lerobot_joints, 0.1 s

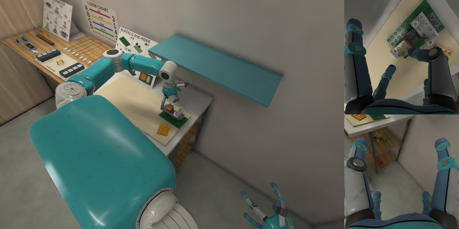R joints -11 43 53 126 107 -94 85, 302 -428 230, 57 65 -50, 50 -76 -42, 126, tips 0 -73 123, 72 0 123, 0 72 123, -72 0 123. L joints 76 47 -62 105 -103 94 -12, 480 161 152, 18 2 -98, 11 -99 0, 35, tips 0 24 122, 80 0 120, 0 -25 123, -78 0 121. Torso joints 403. Base. Camera -31 -290 827, 49 41 -76, 70 -71 7
{"right_j1.pos": -10.7, "right_j2.pos": 42.7, "right_j3.pos": 53.1, "right_j4.pos": 126.3, "right_j5.pos": 107.0, "right_j6.pos": -93.5, "right_j7.pos": 85.0, "right_grip.pos": 100, "right_thumb_x.pos": 0.0, "right_thumb_y.pos": -72.5, "right_thumb_z.pos": 123.2, "right_index_x.pos": 72.4, "right_index_y.pos": 0.0, "right_index_z.pos": 123.3, "right_middle_x.pos": 0.0, "right_middle_y.pos": 72.4, "right_middle_z.pos": 123.3, "right_ring_x.pos": -72.4, "right_ring_y.pos": 0.0, "right_ring_z.pos": 123.3, "left_j1.pos": 76.4, "left_j2.pos": 46.9, "left_j3.pos": -61.7, "left_j4.pos": 105.1, "left_j5.pos": -103.3, "left_j6.pos": 94.5, "left_j7.pos": -12.2, "left_grip.pos": 28, "left_thumb_x.pos": 0.0, "left_thumb_y.pos": 23.5, "left_thumb_z.pos": 122.1, "left_index_x.pos": 80.5, "left_index_y.pos": 0.0, "left_index_z.pos": 120.1, "left_middle_x.pos": 0.0, "left_middle_y.pos": -24.6, "left_middle_z.pos": 123.0, "left_ring_x.pos": -77.6, "left_ring_y.pos": 0.0, "left_ring_z.pos": 120.7, "t1.pos": 402.9, "forward.pos": 0.0, "left.pos": 0.0, "turn_left.pos": 0.0}

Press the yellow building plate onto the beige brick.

{"right_j1.pos": -10.8, "right_j2.pos": 42.7, "right_j3.pos": 53.1, "right_j4.pos": 126.3, "right_j5.pos": 107.0, "right_j6.pos": -93.5, "right_j7.pos": 85.0, "right_grip.pos": 100, "right_thumb_x.pos": 0.0, "right_thumb_y.pos": -72.5, "right_thumb_z.pos": 123.2, "right_index_x.pos": 72.3, "right_index_y.pos": 0.0, "right_index_z.pos": 123.3, "right_middle_x.pos": 0.0, "right_middle_y.pos": 72.3, "right_middle_z.pos": 123.3, "right_ring_x.pos": -72.3, "right_ring_y.pos": 0.0, "right_ring_z.pos": 123.3, "left_j1.pos": 80.8, "left_j2.pos": 48.6, "left_j3.pos": -57.3, "left_j4.pos": 109.3, "left_j5.pos": -98.6, "left_j6.pos": 98.2, "left_j7.pos": -5.4, "left_grip.pos": 31, "left_thumb_x.pos": 0.0, "left_thumb_y.pos": 25.8, "left_thumb_z.pos": 122.6, "left_index_x.pos": 89.1, "left_index_y.pos": 0.0, "left_index_z.pos": 114.0, "left_middle_x.pos": 0.0, "left_middle_y.pos": -25.5, "left_middle_z.pos": 123.0, "left_ring_x.pos": -91.9, "left_ring_y.pos": 0.0, "left_ring_z.pos": 112.0, "t1.pos": 403.0, "forward.pos": 0.0, "left.pos": 0.0, "turn_left.pos": 0.0}
